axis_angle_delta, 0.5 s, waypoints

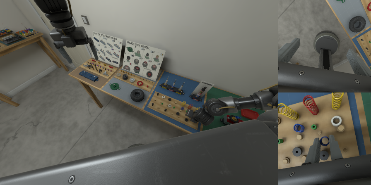R 306 -455 42, 34 -27 -90, -63 -77 -1, 21. L 549 168 460, 0 0 -100, 0 -100 0, 110. Base. Camera 121 -15 723, 57 -11 -81, -20 -98 0

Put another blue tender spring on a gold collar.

right position: 9.2 -1.4 6.4; rotation: -0.83 0.01 -0.56 0.4; gripper: 1.1
left position: 0.0 0.0 0.0
base: 0.0 0.0 0.0
